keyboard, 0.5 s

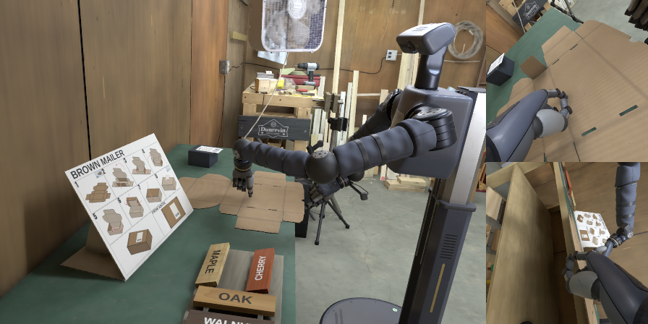R 308 605 1335, -59 78 21, -63 -28 -73, 0, tips 33 78 94, 29 110 122, 5 40 64, -10 38 59, -22 37 55. L 42 557 1250, -2 98 -18, -10 -18 -98, 0, tips 32 -78 95, 29 -110 121, 5 -40 64, -10 -37 59, -22 -37 55. Base. Camera 579, 2 31 95, 100 -6 0

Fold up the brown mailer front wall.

R> a13 r10 w1 l1 index 0 1 -1
